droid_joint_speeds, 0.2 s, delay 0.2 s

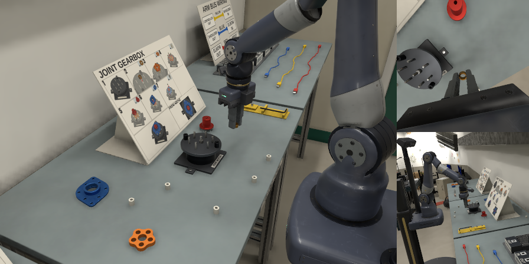R joints 23 22 104 0 52 -2, 395 -144 93, 1 -1 -100, -37 -93 1, 18. Torso joints 489. Base. Camera 129 710 584, 36 -78 -51, -91 -41 0

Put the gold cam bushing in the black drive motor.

[-0.46, 0.15, -0.29, 0.00, 0.14, 0.46, 0.90, 0.000, 0.000, 0.000, 0.00]
